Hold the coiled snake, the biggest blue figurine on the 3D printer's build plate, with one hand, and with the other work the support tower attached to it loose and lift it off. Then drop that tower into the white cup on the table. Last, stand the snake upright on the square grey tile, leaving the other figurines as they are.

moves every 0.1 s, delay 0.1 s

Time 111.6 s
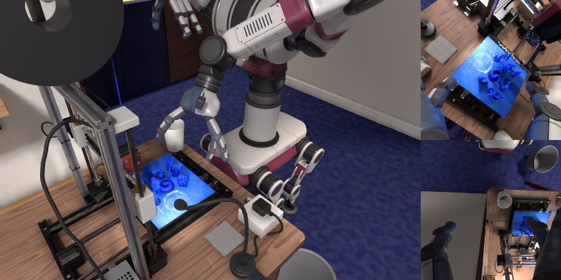C537 R468565471492599489581500441109t500435645i523601631m500562647r477601631e446506552 L483610390468585457405475521109t500565645i523397629m500438647r477397629e569521408

R503523471484475508500t500507500m500489500 L487501505501496495500t500493500m500511500
R502523471484475506500t500506500m500488500 L487501504501496495500t500494500m500512500
R502524471483475505500t500507500m500487500 L487501504501496495500t500493499m500512500
R502526471482475504500t500508500m500488500 L486502504502496496500t500493499m500512500
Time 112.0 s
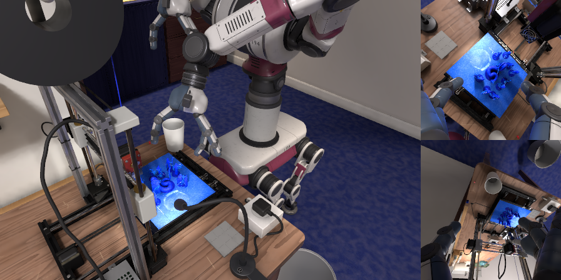C537 R469575458490593464596500473089t500442645i523600631m500549647r477600631e441511551 L477610392477587457403482515088t500557646i523397629m500451647r477397629e559521411

R502526472482475502500t500508500m500488500 L486503504502496496500t500492499m500512500
R501526472482475500500t500509500m500488500 L487503503501496496500t500492500m500512500
R500526472482475499500t500509500m500488500 L487503503501496495500t500491500m500512500
R500527472482476497500t500509500m500488500 L487504503502496495500t500490500m500512500
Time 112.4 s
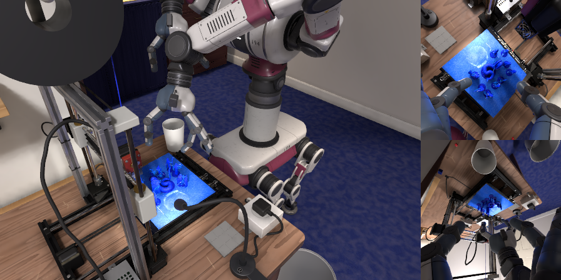C537 R471587444508579439599500514063t500452645i523600631m500533647r477600631e431524549 L471611393486590458401489508064t500548645i523397629m500467647r477397629e550523413

R499528472482476495500t500509500m500488500 L487505502502496496500t500490500m500511500
R500528472483475494500t500509500m500488500 L488506501502496496500t500491500m500505500
R499528472484475493500t500511500m500495500 L488507501502496496500t500488500m500505500
R498529471484476491500t500512500m500495500 L489508500502496496500t500488500
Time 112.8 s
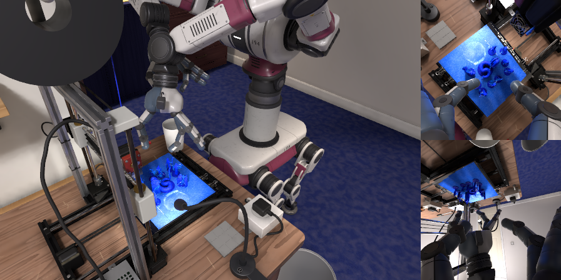C537 R472598432538561431588500548041t500462645i523600631m500520647r477600631e421550546 L466614394495592460400495501044t500538645i523397629m500476647r477397629e541527415

R497529471485477490500t500512500 L491509498501496496500t500488500
R498525476487480491500t500513500 L493509498501496496500t500498500m500502500
R500518483490485493500m500499500 L496506499501497497500t500492498i500503502m500514496r500503502
R501510491494492496500t500508498i500501499m500487496r500501499 L499503499501499499500t500496500i500500501m500500499r500500501
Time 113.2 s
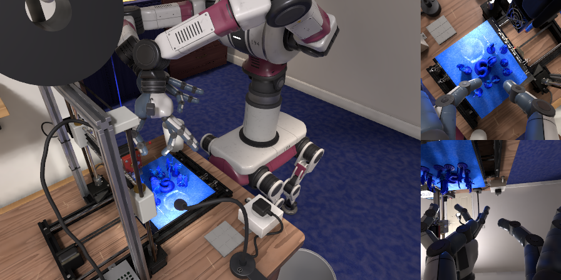C537 R472607423563544436572499570028t500473646i523600631m500518647r477600631e422583538 L463617393502592462400500496033t500529645i523397629m500479647r477397629e535531416

Rt500504499i500502498m500499500r500502498 L500501500t500495500m500498500
Rt500509497m500490496 Lt500498500m500498501
R500500500500500500500t500503501i500504496m500506502r500504496 Lt500498500m500496501
hold
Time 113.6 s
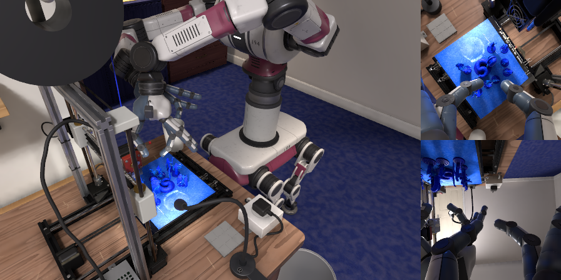C537 R472608422567541437568500573012t500482644i523600632m500511644r477600632e423586537 L463618393502593462400500496026t500525645i523398629m500481646r477398629e535532416

Rt500499501
Ri500503498r500503498 L500502498
L501514490
Ri500503497r500503497 L502526481
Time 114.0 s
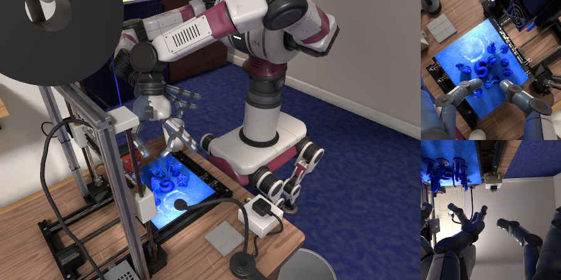C537 R472608422567541438568500573019t500481645i523601631m500517647r477601631e423586537 L463619393502593462400500496028t500524645i523398629m500478646r477398629e535533415

Ri500501499r500501499 L502530481
Ri500501499r500501499 L501526487
L500519492
L500515494
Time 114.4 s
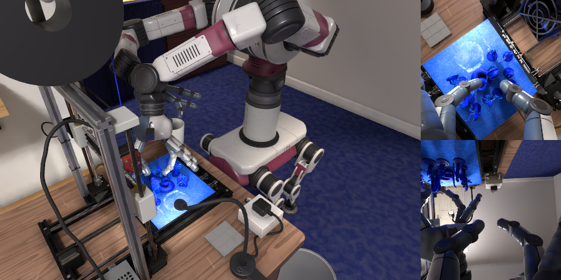C537 R472608422567541437568500573019t500481645i523603629m500518647r477603629e423586537 L464630386502593463400500496028t500524645i523398629m500478646r477398629e533540413

L500511495
L500507497
hold
hold
